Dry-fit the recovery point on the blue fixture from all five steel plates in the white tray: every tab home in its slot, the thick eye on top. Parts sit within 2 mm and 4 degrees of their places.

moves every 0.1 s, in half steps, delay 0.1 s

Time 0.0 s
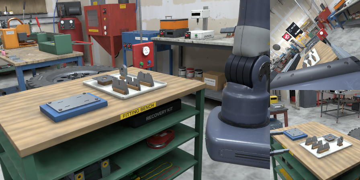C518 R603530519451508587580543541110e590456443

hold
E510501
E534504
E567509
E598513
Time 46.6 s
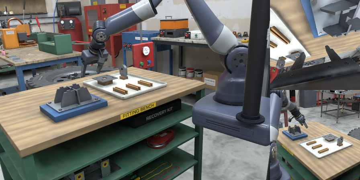C518 R447566532466584542423501436072e542477496

R538496596503500501512
R538496596
R538496596501500502512
R536496597
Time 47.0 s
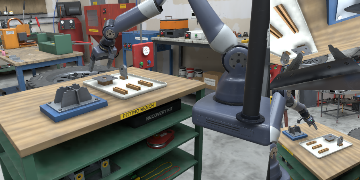C518 R456566555465583543423501436098e547475507

R533502596503500501507
R522516588
R509532577
R497538557
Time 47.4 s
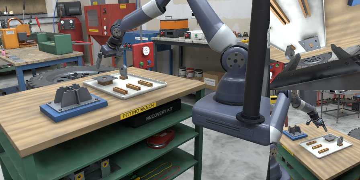C518 R462567573465583544423501436109e548477514

R490538535
R490528519
R494518510
R497506504
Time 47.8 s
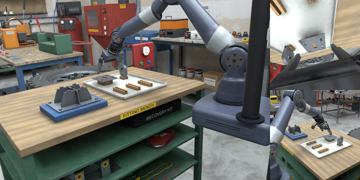C518 R460576583465583544423501436109e543483520

R501500502
hold
hold
hold
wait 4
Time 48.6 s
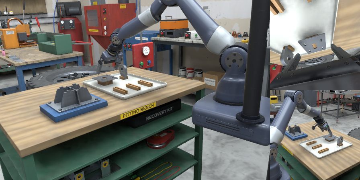C518 R460577583465583544423501436109e543484520

hold
R499506507
R496518514
R492530518
R488538523
R488536523
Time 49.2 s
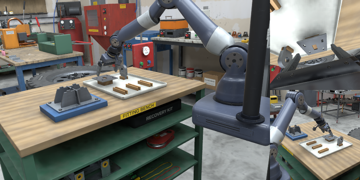C518 R458581586465583544423501436109e540487523

R487532519
R491522512
R495514507
R500504504
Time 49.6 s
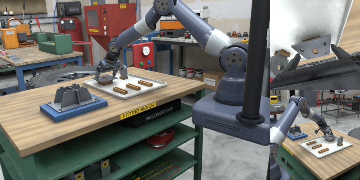C518 R455589590465583544423501436109e536494526

hold
hold
R502498499500500500460
R502498499500500500460
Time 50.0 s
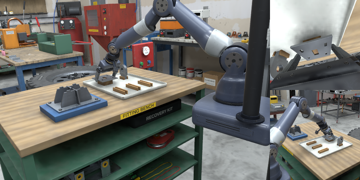C518 R455589591465583544423501436109e536494527

R502498499500500500460
R502498499500500500490
R502498499500500500490
R502498499500500500490
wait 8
R503484496
R503464496
